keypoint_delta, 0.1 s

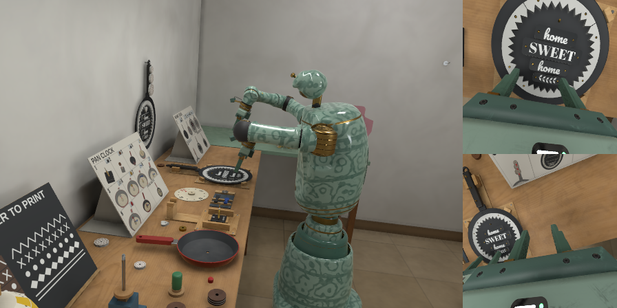R 56 416 1978, -33 94 7, 23 0 97, 44. L 77 561 1715, -30 95 5, 15 0 99, 80. Base. Camera 631, 2 28 96, 100 -8 0

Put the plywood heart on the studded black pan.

R500500499500500501500500501 L484487452505500502498500503 B500500500
